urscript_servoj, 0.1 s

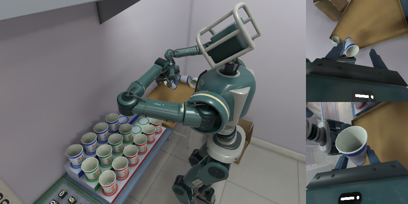R joints 92 58 -95 101 -49 84 -47, 379 -182 1037, -40 52 -76, 90 7 -43, 52. L joints 95 25 -80 117 -89 66 -142, 364 -66 1113, 11 -54 -83, 85 49 -21, 82. Torso joints 435. Base. Camera -64 815 1703, 41 -69 -60, -86 -51 -1
servoj([1.5974, 1.0110, -1.6543, 1.7700, -0.8528, 1.4626, -0.8190]) # right
rq_move(135) # right
servoj([1.6575, 0.4445, -1.3985, 2.0485, -1.5576, 1.1499, -2.4868]) # left
rq_move(65) # left
set_torso([0.435])
set_base([0.000, 0.000, 0.0000])

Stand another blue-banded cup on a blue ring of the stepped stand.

servoj([1.5463, 0.9545, -1.5821, 1.7706, -0.8238, 1.4597, -1.0776]) # right
rq_move(138) # right
servoj([1.6568, 0.4170, -1.3814, 2.0276, -1.5702, 1.1243, -2.4739]) # left
